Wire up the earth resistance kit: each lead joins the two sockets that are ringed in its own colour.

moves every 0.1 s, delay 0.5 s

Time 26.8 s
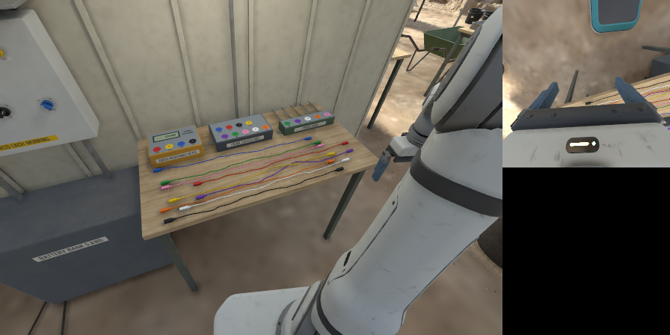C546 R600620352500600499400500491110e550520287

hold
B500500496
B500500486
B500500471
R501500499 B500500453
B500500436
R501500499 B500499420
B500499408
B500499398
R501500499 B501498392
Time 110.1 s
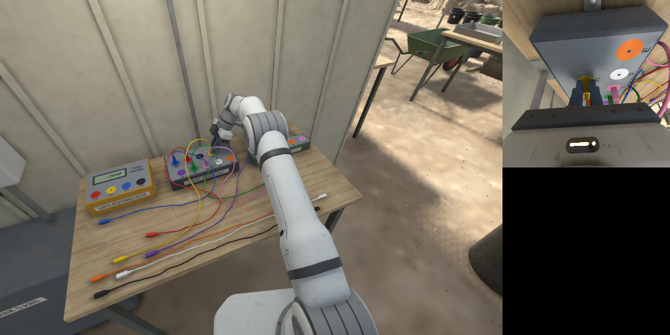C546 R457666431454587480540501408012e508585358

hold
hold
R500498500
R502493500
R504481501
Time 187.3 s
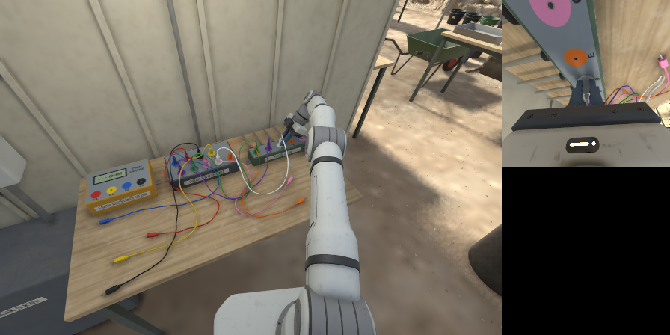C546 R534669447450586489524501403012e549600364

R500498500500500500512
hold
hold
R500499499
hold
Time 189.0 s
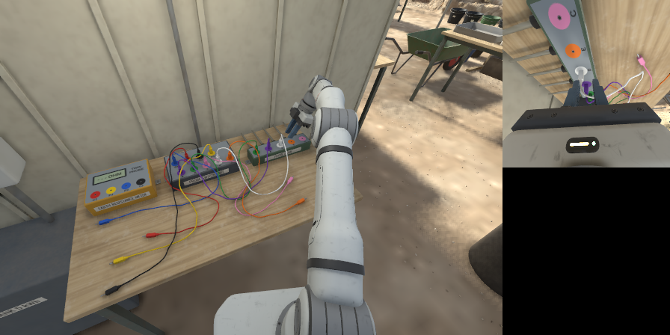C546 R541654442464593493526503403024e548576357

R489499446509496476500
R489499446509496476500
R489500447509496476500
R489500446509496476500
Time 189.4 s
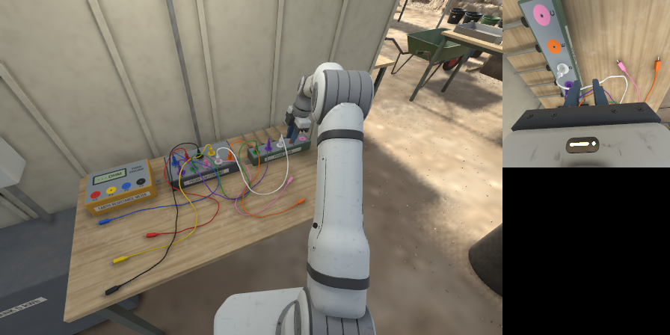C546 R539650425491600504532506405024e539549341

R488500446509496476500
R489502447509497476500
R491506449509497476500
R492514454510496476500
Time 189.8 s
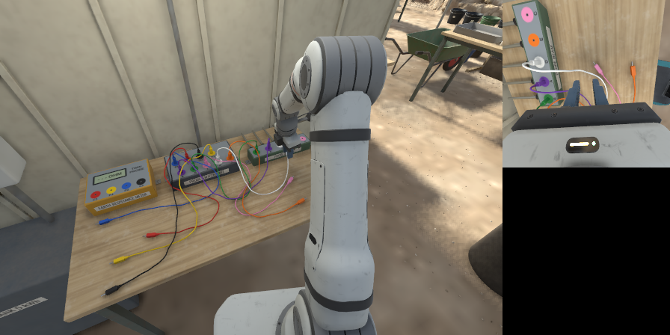C546 R534650403524595518540508409024e528533322

R495527464510496476500
R498538476509497479500
R501542490507498484500
R503537498505498489500
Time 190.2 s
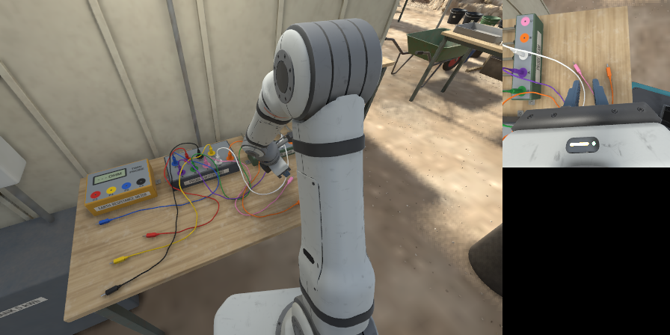C546 R530651381553578533547505412024e517529312

R503526501
R501515501
R501506500
R500501500500500500500
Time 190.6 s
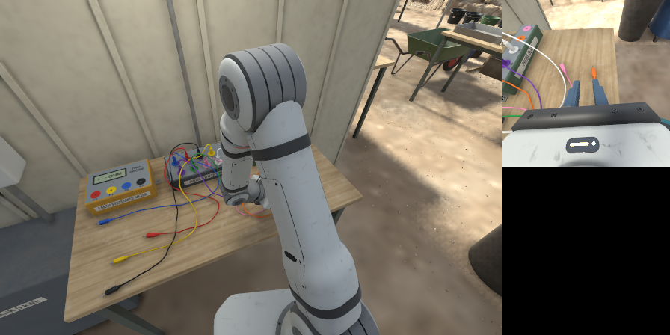C547 R529664370571554545553501415024e499542324

hold
hold
R508502503
R518504506
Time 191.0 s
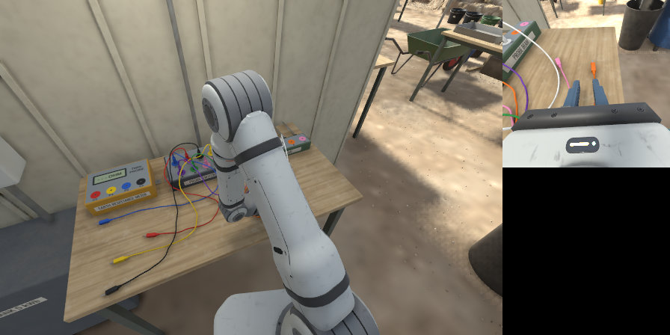C546 R529672370573550547554500416024e494551331

R531506509
R538508512
R537509511
R530510510
R519512506
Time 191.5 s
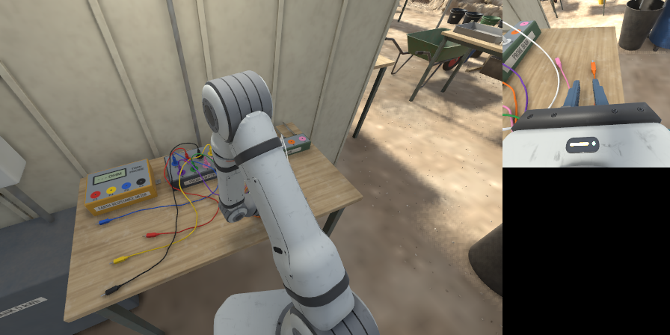C546 R531672371573550547554500416024e496551333

R511515504
R505513503
R502508502
hold
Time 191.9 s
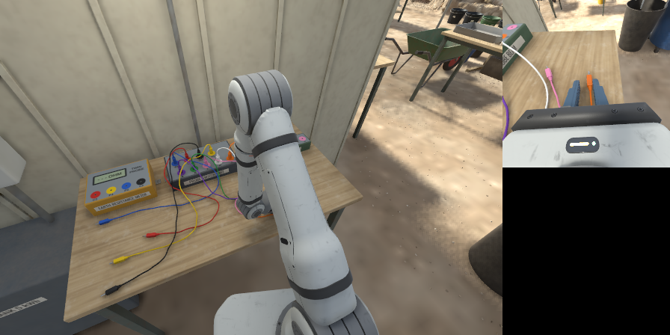C547 R545676375573550547554500416024e506554340

hold
R500502500500500500476
hold
hold
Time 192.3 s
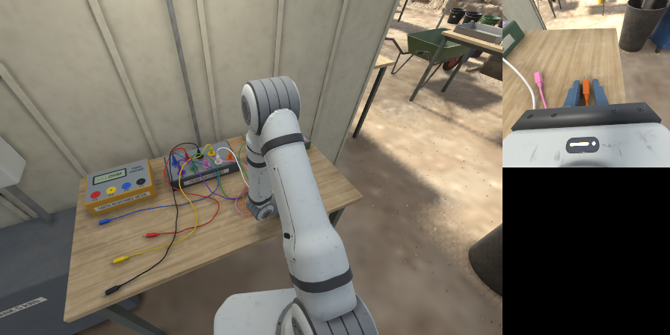C547 R550681377573550547554500416024e508559345

hold
hold
hold
R499501502
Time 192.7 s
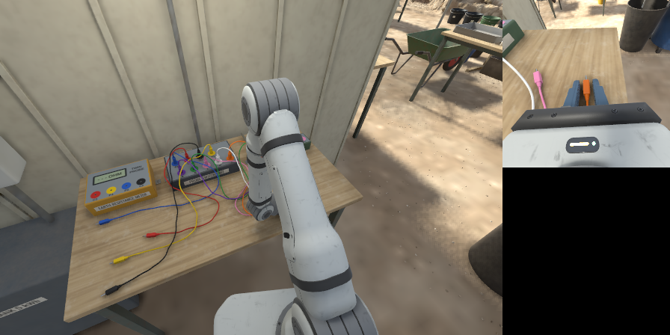C546 R550681377573549547554500416020e508560345

R499497502
R499490502
R500475500499501501500
R500462499499501503500
R500454500498503509500
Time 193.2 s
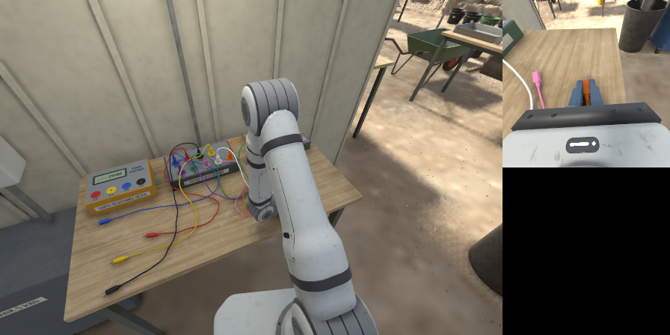C546 R550681377573549547554500416012e508560345

R501451501497505515500
R501450504495507519500
R501452509495508521500
R500457521495508522500
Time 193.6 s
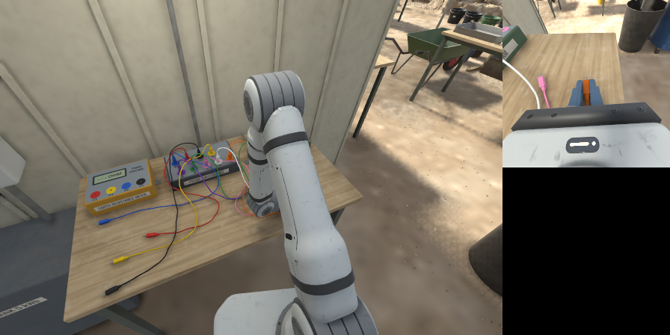C546 R550672377572552546553500415012e511550338

R500463532495507521500
R499473542496506521500
R499483547496506522500
R500492550495507522500
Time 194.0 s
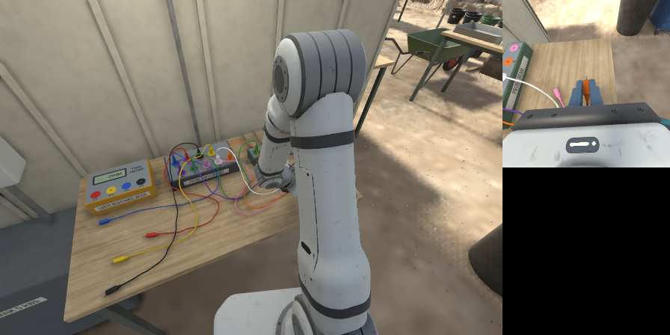C546 R550652379561571536544507411012e523529315

R500498552495507522500
R499500552495507522500
R498499552495507522500
R498499552496507522500
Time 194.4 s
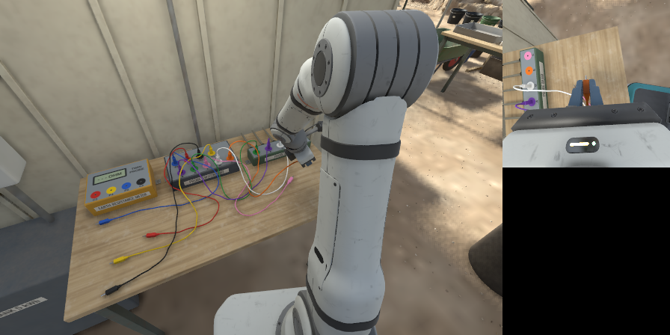C546 R550640395539588526531513406012e531526311

R498499553496507522500
R499499553496507522500
R499500552495508523500
R499507549496508522500
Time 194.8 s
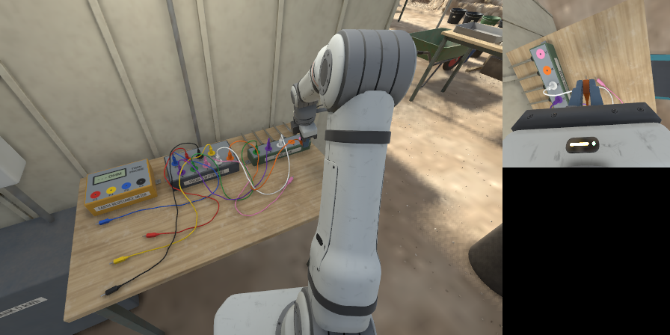C546 R550639416512598515517513402012e538536327

R499515544496507521500
R498528531496507519500
R499540518496506518500
R499542508498505513500
